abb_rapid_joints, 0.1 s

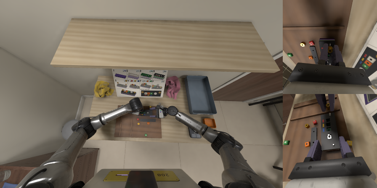R joints 16 38 -60 91 -77 37 -86, 355 -88 42, 3 87 -50, 100 -3 0, 52. L joints 29 19 -68 99 -147 93 144, 369 33 72, 0 0 -100, 97 -23 0, 14. Torso joints 489. Base. Head 0 69. Camera 216 0 832, 36 0 -93, 0 -100 0
T_ROB_R: MoveAbsJ [15.9,38.0,-60.0,90.8,-76.9,37.2,-86.4], vmax, fine, tool0;
T_ROB_R: g_MoveTo 51.8;
T_ROB_L: MoveAbsJ [28.5,18.6,-67.6,99.3,-146.5,93.4,143.6], vmax, fine, tool0;
T_ROB_L: g_MoveTo 14.5;
Set_torso [488.7];
Set_base [0.0,0.0,0.0];
Set_head [-0.1,68.8];

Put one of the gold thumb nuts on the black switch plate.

T_ROB_R: MoveAbsJ [15.9,38.0,-60.0,90.8,-76.8,37.2,-86.5], vmax, fine, tool0;
T_ROB_R: g_MoveTo 43.9;
T_ROB_L: MoveAbsJ [28.3,18.3,-67.8,98.4,-146.8,92.7,143.3], vmax, fine, tool0;
T_ROB_L: g_MoveTo 8.7;
Set_base [0.0,-0.3,0.0];
Set_head [-0.2,68.8];
